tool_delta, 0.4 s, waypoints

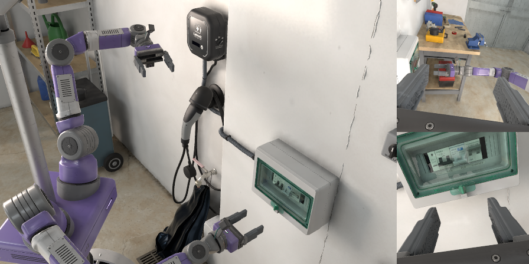R 173 971 940, 82 0 58, 58 6 -81, 70. L -141 603 1308, 40 22 -89, -91 0 -41, 94. Camera 1891, 0 55 83, 100 0 0

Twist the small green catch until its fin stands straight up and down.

done
